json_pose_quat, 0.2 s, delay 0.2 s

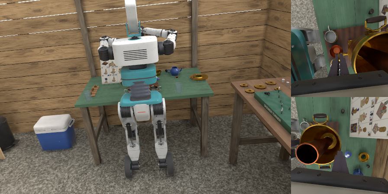R 463 -36 1019, 0 0 -100, 99 -16 0, 0. L 255 7 946, 0 1 -100, 100 0 0, 5. Base. Camera -1606 -114 1619, 89 4 -45, 0 -100 -10
{"right": {"position": [0.463, -0.036, 1.019], "rotation": [0.000, 0.761, 0.649, 0.001], "gripper": 0.000}, "left": {"position": [0.255, 0.007, 0.946], "rotation": [0.003, -0.707, -0.708, -0.004], "gripper": 0.005}, "base": [0.000, 0.000, 0.000]}

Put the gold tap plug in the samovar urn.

{"right": {"position": [0.463, -0.035, 1.019]}, "left": {"position": [0.260, -0.009, 0.934], "rotation": [-0.001, -0.706, -0.708, 0.000], "gripper": 0.000}}
